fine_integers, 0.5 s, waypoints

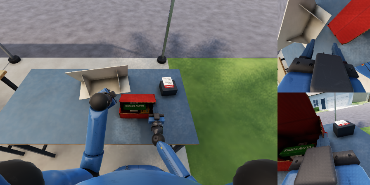R 523 -109 903, 100 1 -1, 1 -100 1, 2. L 513 161 1028, 64 1 -77, -64 -56 -53, 60. Base. Head 0 54. Camera 103 0 1634, 59 0 -81, 0 -100 0
52293,-10892,90316,22321,235,22045,230,51338,16098,102763,-23724,12591,-8452,6038,0,0,0,-14,9432

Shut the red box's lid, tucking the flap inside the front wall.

52357,-10941,90271,22338,163,22052,0,54052,11685,105951,-19822,18647,-5480,6038,1,2,0,5,9429
